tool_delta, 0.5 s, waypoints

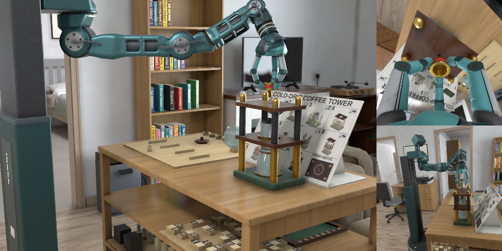R 261 135 1479, 0 100 0, -56 0 83, 35, tips 0 -24 152, 23 13 152, -23 14 152. Base. Camera 1273, 0 18 98, 100 1 0

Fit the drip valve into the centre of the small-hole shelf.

R500498517500500500485t500519492i475489487m525488487 B500500500
